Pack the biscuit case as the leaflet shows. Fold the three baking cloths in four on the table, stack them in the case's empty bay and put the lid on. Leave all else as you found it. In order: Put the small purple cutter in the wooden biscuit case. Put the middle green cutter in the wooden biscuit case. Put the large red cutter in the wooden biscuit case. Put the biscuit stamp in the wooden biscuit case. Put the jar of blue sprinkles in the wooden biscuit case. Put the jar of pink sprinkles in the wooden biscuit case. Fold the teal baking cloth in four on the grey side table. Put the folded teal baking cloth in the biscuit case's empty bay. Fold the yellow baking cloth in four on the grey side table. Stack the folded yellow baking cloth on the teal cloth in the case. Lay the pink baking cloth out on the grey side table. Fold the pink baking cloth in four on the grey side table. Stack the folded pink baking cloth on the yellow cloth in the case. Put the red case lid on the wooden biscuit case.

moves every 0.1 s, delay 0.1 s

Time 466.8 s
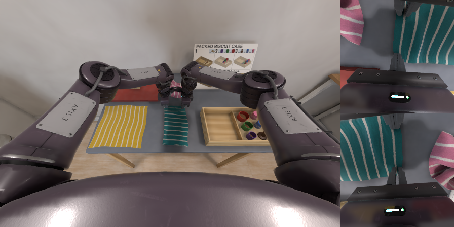C557 R520657366493600500501500600007e565560309 L494657367507600500499500400000e450554310 E500556

L499497498
L500495499
L500494498500500499500
L500494497
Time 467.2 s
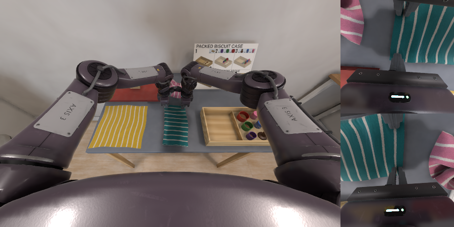C557 R520656366493600500501500600007e566560309 L494656367508600500499500400000e449553310 E500556

L499496496
L501497495
L501498494
L501499494
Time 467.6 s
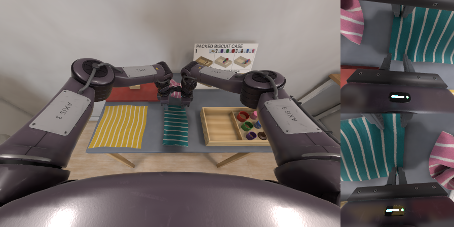C557 R520656366493600500501500600007e566560309 L494654366509600500499500400032e447552310 E500556

L501500495
L500499496
hold
hold
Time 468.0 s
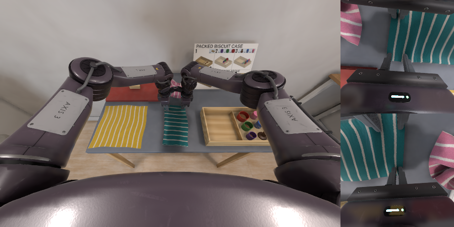C557 R520656366493600500501500600007e565560309 L495654364509600500499500400032e446552310 E500556

hold
L500501499
L500503499
L499504498
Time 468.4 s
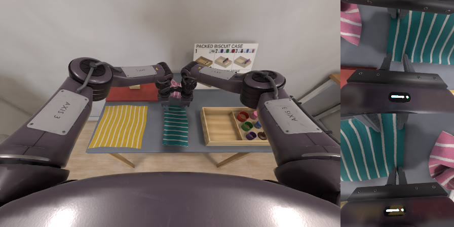C557 R520656366493600500501500600007e566560309 L495654364509600500499500400032e446552310 E500556

L499505498
L499505499
L500503499
L500501499
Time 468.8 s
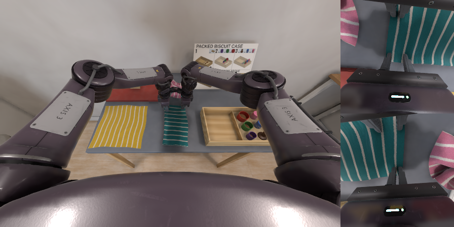C557 R520656366493600500501500600007e566560309 L495656364509600500499500400032e447553310 E500556

L500502498
hold
hold
L500502499500500500495
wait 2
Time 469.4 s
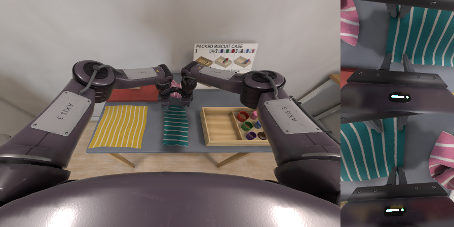C557 R520657366493600500501500600007e565560310 L495657365509600500499500400032e447554311 E500556

hold
hold
hold
L499502497500500499495
hold
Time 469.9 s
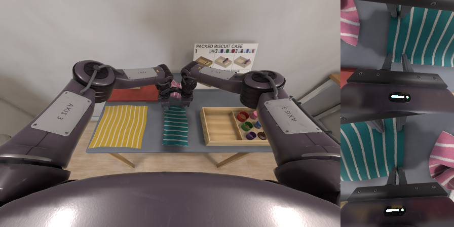C557 R520657366493600500501500600007e565560310 L495657365509600501499501400027e447554311 E500556

L499502496499500500495
hold
L500502496499500500495
L500502495
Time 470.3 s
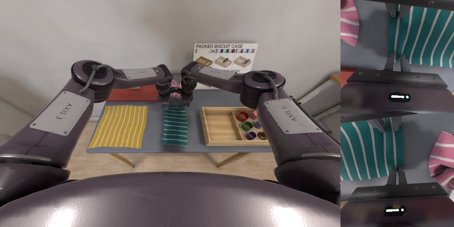C557 R520657366493600500501500600007e565560310 L495657364509600501499501400018e446553311 E500556

L499502495500500500496
hold
L499502496499500500497
L500502495
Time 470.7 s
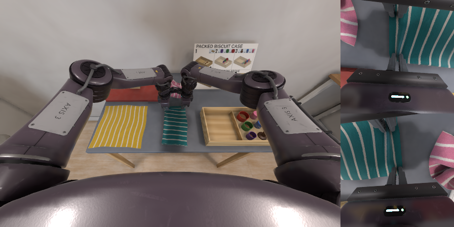C557 R520657366493600500501500600007e565560310 L495657363509600501499501400008e445553311 E500556

L500502495500500500497
hold
L499502496
L499502497499500500504
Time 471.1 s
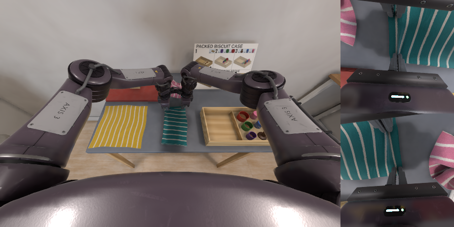C557 R520657366493600500501500600007e565560310 L495657363509600501499501400002e445553311 E500556

hold
hold
hold
hold
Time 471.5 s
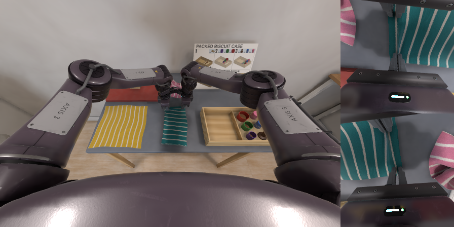C557 R520657366493600500501500600007e565560310 L495657363509600500499500400002e445553311 E500556

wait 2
R500500497 L499500496
R500497495 L499497495
R500491494 L500491494
R501485492 L500486493
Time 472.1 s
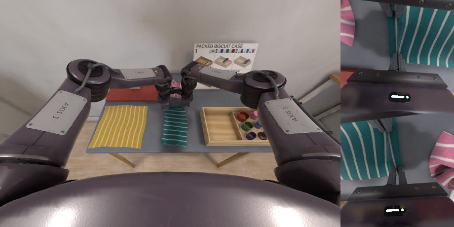C557 R520656365493600500501500600007e566559309 L495656362509600500499500400002e444553310 E500556

R501481490 L499483490
R500480488 L499481489
R499480487 L499481488
R500482486e508487499 L499483487e494488499
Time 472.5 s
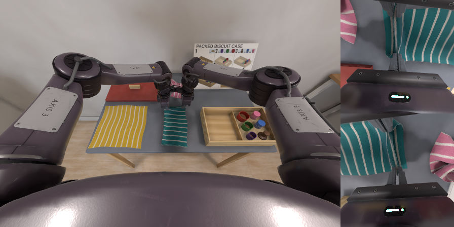C557 R520649361493600500501500600007e572556309 L495649358509600500499500400002e439548310 E500556

R500482486e507483499 L499484486e492488499
R500482485e509484498 L499484485e492491499
R499484484501500500500e510486498 L500485484e490491498
R499485483e509486497 L499486484501500500500
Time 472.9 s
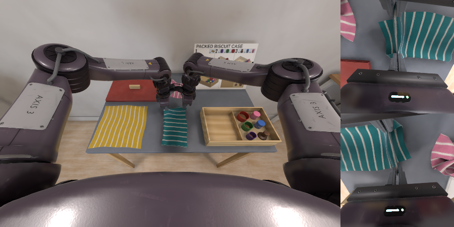C557 R520641356493600500501500600007e577549307 L495642353509600500499500400002e434543310 E500556

R500486482502500500500e510489496 L499487483503500500500
R500487482504500500500e512492495 L499488483505500500500
R500488482505500500500 L500490482505500500500
R500488481505500500500 L500490483505500500500
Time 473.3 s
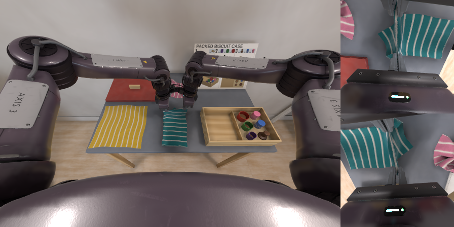C557 R520635348493600504501496600007e583543305 L494637346509599505499505400002e428538308 E500556

R499489482505500500500 L499491483505500500500
R499490483504500500500 L499492484504500500500
R500493487503500500500 L500493488503500500500
R500495492502500500500 L500495492502500500500
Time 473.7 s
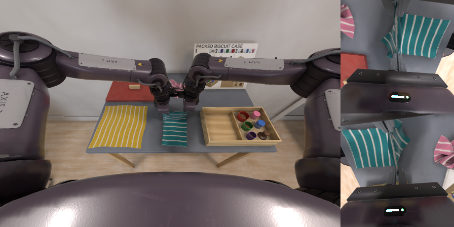C557 R520630341493599512501488599007e589541303 L494633339509599512499512401002e423536307 E500556

R500497496
hold
hold
hold
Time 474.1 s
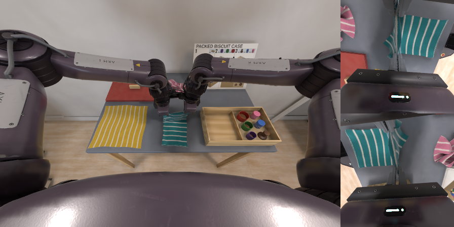C557 R520629339493599513501487599007e590541302 L494632337509599514499514401002e423535306 E500556

hold
hold
R499501496501500499500 L499500496501500500500
R499502492502500499500 L499502494502500500500
R499504487503500500500 L498503491503500500500
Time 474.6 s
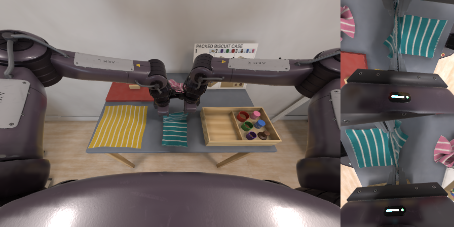C557 R520629339493599514501486599007e590541302 L494632337509599514499514401002e422535306 E500556

R499506484503500500500 L498505487503500500500
R500507481503500500500 L498506485504500500500
R499507480504500500500 L497506486504500500500
R499507479504500500500 L497506486504500500500
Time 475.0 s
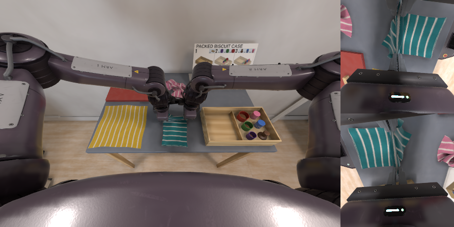C557 R520632332493598518501482598007e592543301 L494634332509598519499519402002e421536306 E500556

R499507480504500500500e501502499 L497506485504500500500e499499500
R500508480504500500500 L497506485504500500500e500500500
R500508480504500500500 L498506486504500501500
R500509481504500499500 L498508486504500501500
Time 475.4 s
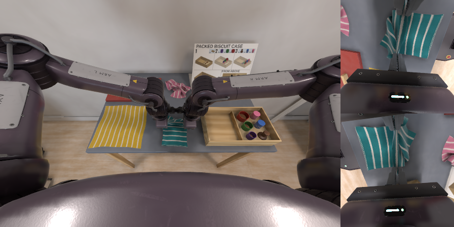C557 R519635324493597524501476597007e593544301 L493637326510596525499525403002e420537306 E500556

R500510482504500499500 L497509486504500500500
R500511483504500499500 L497509487505499500500
R501511484505500499500 L497510487505499500500
R500511485505500500497 L500510487504500500500
